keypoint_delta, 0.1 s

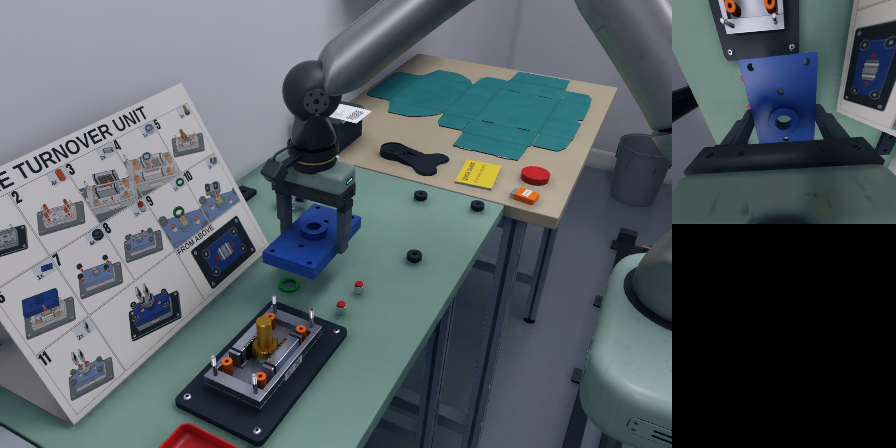R -27 513 760, 0 100 0, -89 0 46, 84. Base. Camera 1467, 1 54 84, 100 -1 0

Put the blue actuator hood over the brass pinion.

R484489452491500505509500495 B500500500
